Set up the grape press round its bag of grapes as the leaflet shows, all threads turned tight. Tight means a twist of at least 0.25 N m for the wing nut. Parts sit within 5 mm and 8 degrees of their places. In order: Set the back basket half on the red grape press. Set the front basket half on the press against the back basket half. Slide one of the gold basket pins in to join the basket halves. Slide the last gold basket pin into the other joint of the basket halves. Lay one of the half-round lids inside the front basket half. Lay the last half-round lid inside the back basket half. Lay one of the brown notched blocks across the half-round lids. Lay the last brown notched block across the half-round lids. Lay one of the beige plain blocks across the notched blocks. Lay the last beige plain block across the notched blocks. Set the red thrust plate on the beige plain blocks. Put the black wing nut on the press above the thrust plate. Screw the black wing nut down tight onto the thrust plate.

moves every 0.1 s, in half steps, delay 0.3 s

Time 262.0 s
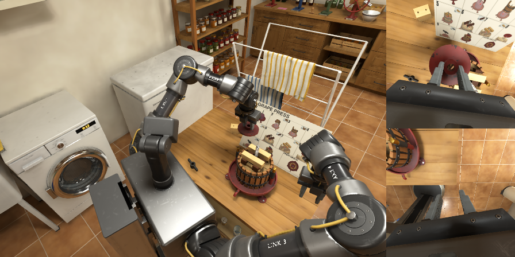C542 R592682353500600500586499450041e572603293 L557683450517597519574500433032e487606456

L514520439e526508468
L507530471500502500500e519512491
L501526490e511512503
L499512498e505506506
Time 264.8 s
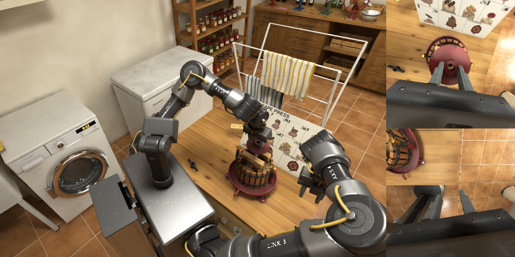C542 R592682353500600500586499450041e572603293 L562685424521596520573499431032e496604441

L499526498
L499530498
L499532498
L498530499
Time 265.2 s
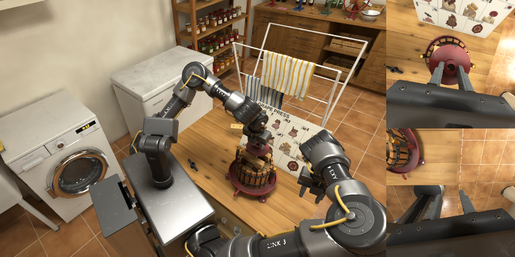C542 R592681353500600500586499450041e572603293 L562689424521596520573498431032e497606442

L498526499
L498518499e506506502
L498512499e504502499
Le501500498
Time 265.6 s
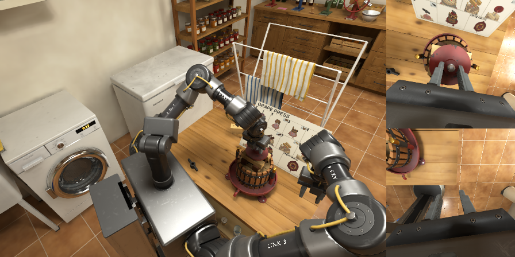C542 R592682353500600500586499450041e572603293 L563697424521596520573499431032e500610444

hold
L498498499
hold
L498502499500500500520
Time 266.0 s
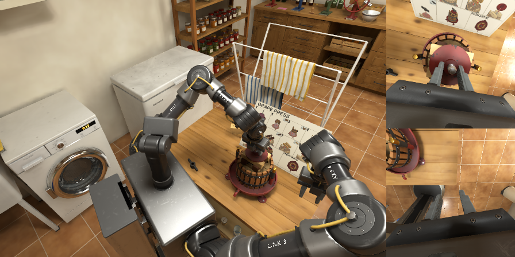C542 R592682353500600500586499450041e572603293 L563699424521596520573498431032e501611445

hold
hold
hold
L500498500
L500486500
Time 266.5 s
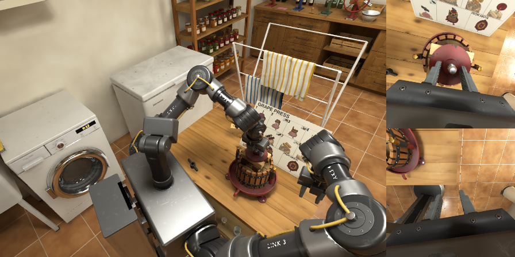C542 R591681353501600500586499450041e572603293 L562699424521596520573498431051e501611445

L498468501
L494444505499500502500
L486428512
L465426533494500505500
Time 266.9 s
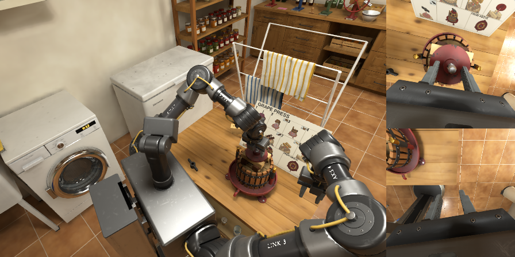C542 R592682353500600500586499450041e572603293 L562698424521596520573498431052e501611444

L444436554491500508500e431464542
L428458572490500512500
L420480578490500512500
L415496581490500512500
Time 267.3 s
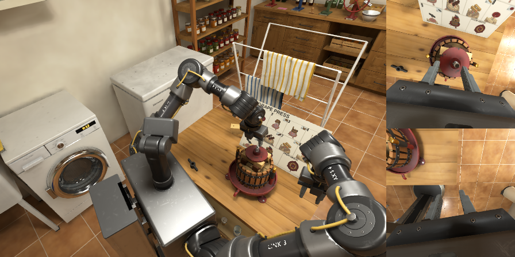C542 R592682353500600500586500450041e572603293 L556682430518597517573498431052e489602449

L415504581490500514500
L416506579488498513500e427510562
L418508578488498513500
L424508571490500512500
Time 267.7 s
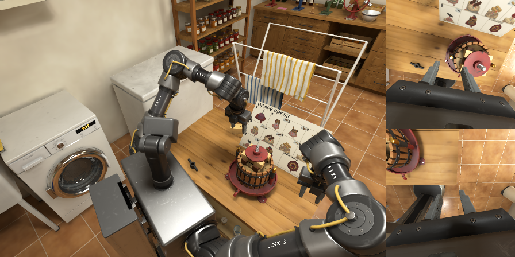C542 R591681353500600500586500450041e572603293 L540679445511599510573499431052e477602460

L438506561493500510500e446502526
L455504545496500507500e460492507
L471502527496500505500e475492501
L486502512
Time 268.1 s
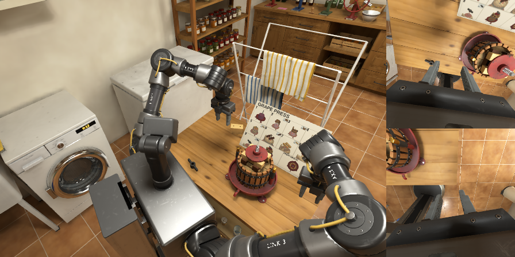C542 R591681353500600500586499450041e572603293 L524681461503600502573499432052e462605473

hold
L499500502
hold
hold
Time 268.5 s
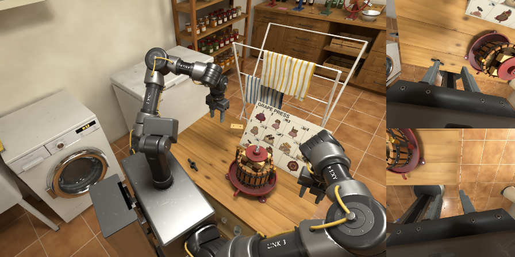C542 R591681353500600500586499450041e572603293 L518682466500600499573500432052e456604474

B500500506
B500500517
B500500530
L497500503 B500500542
R496498505 B500500552
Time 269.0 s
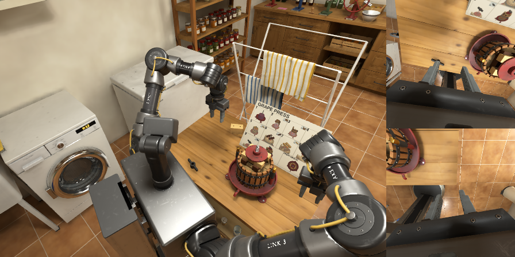C542 R592682354500600500587500451041e573603295 L517682467500600500574500433052e453603474

L496500501 B500500561
B500500569
R500500500 B500500575
R499500502 B500500578
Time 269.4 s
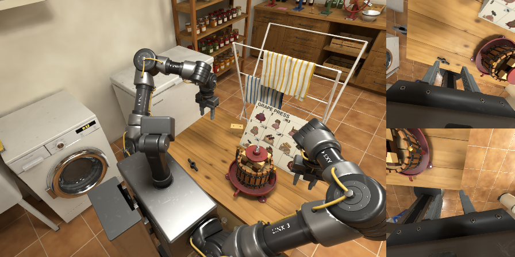C542 R590681369500600500592500460041e577603307 L504682473500600500581500441052e441603473

L498500501 B500500579
B500500577
B500500575
B500500569
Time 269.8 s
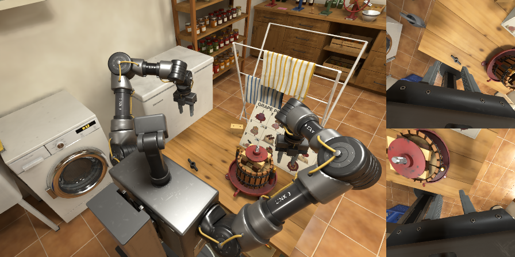C542 R582682398500600500598500481041e583603335 L475682480500600500592500460052e413603467

B500500562
L502498499 B500500554
B500500544
R503500497 B500500533
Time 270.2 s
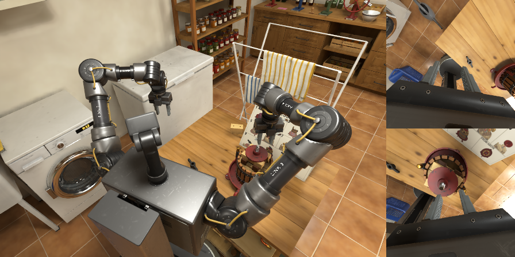C542 R567681424501600500600499503041e582603363 L444682481500600500598500481052e387604454

L502500499 B500500521
L504500499
R503500497
hold
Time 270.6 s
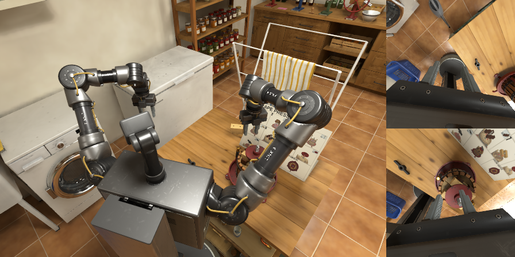C542 R555681439501600500599499517041e579603380 L426682478500600500600500495052e373603444

hold
L500500500
hold
hold
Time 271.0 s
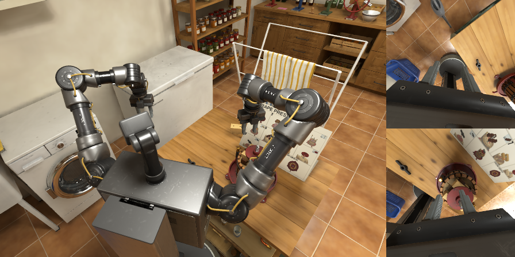C542 R554681440501600500598499519041e579603381 L425682478500600500600500496052e372604443

hold
R489512501500500500509
R472526504
R450546508
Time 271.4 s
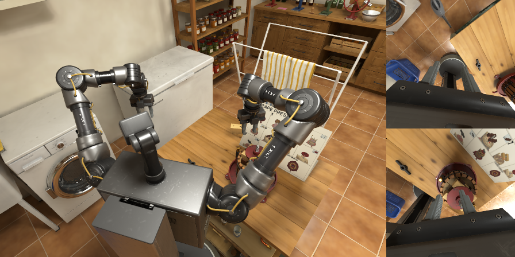C542 R554681440501600500598499518041e579603381 L425682478500600500600500496052e372604443

R432562511
R419578513
R412584515
R406588515e454536582
